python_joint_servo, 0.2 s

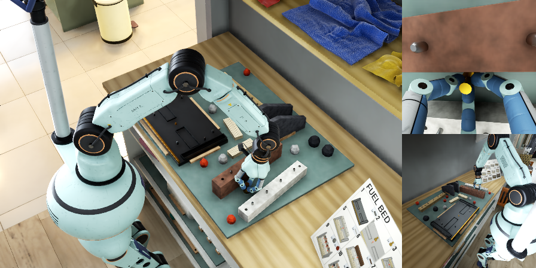R joints 34 44 95 2 50 -8, 387 -276 41, -20 10 -97, 86 -45 -22, 8, tips 0 -15 145, 12 5 146, -8 3 146. Torso joints 309. Base. Camera -273 -1142 1436, 34 61 -72, 85 -53 -5
arm.servo_j([0.590, 0.763, 1.658, 0.033, 0.870, -0.138])
arm.gripper.move(0.008)
arm.move_thumb(0.000, -0.015, 0.145)
arm.move_index(0.012, 0.005, 0.146)
arm.move_middle(-0.008, 0.003, 0.146)
torso.move(0.309)
base.move(0.000, 0.000, 0.000)

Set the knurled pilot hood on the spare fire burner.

arm.servo_j([0.590, 0.770, 1.659, 0.033, 0.870, -0.138])
arm.gripper.move(0.016)
arm.move_thumb(0.000, 0.006, 0.132)
arm.move_index(-0.019, -0.011, 0.122)
arm.move_middle(0.021, -0.012, 0.122)
